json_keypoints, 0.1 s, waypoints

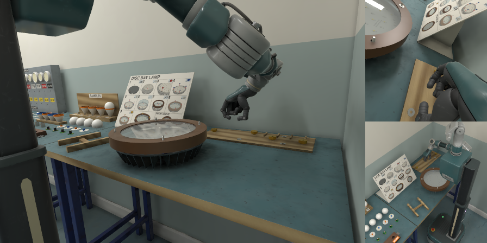R 504 -278 77, -10 3 -99, 24 97 0, 16, tips 17 25 106, 17 69 107, 6 44 74, -10 40 66, -21 39 59. Base. Camera -248 -545 249, 82 54 -21, 54 -84 -5
{"arm": {"points": [516.0, -280.7, 196.0, 499.6, -295.0, 76.6, 508.0, -260.1, 76.7], "thumb": [16.9, 25.3, 106.0], "index": [17.1, 68.6, 107.4], "middle": [6.3, 43.7, 74.0], "ring": [-9.7, 40.4, 65.9], "little": [-21.5, 39.4, 59.2]}, "base": [0.0, 0.0, 0.000]}

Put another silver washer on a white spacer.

{"arm": {"points": [520.6, -291.5, 181.1, 504.0, -306.6, 61.8, 513.5, -271.0, 61.6], "thumb": [16.9, 25.2, 106.0], "index": [17.0, 68.5, 107.4], "middle": [6.3, 43.8, 74.1], "ring": [-9.7, 40.6, 65.8], "little": [-21.1, 39.3, 58.1]}, "base": [0.3, 0.0, 0.000]}
